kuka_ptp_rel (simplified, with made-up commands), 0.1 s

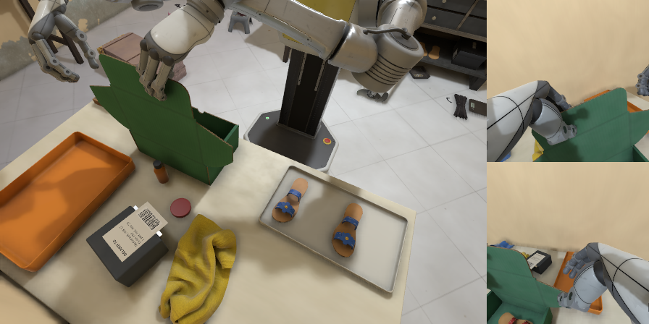R joints 64 62 -23 61 -91 75 -160, 758 -347 261, 3 57 -82, 100 -4 0, 38, tips 14 24 134, 25 78 135, 6 78 135, -11 78 131. L joints 92 24 -57 85 46 -79 82, 756 -126 303, 23 -31 -92, -97 -1 -24, 11, tips 16 -34 134, 25 -61 136, 7 -60 136, -12 -64 131. Torso joints 574. Base. Camera 1038 203 619, -52 -26 -81, -47 88 2

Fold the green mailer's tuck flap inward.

R: GRIP(38.3)
L: GRIP(2.3)
L: SET_thumb({thumb_x 0.2, thumb_y -1.2, thumb_z 0.0})
L: SET_index({index_x 0.0, index_y 1.5, index_z 0.0})
L: SET_middle({middle_x 0.0, middle_y 1.7, middle_z 0.1})
L: SET_ring({ring_x -0.6, ring_y 1.4, ring_z 0.0})
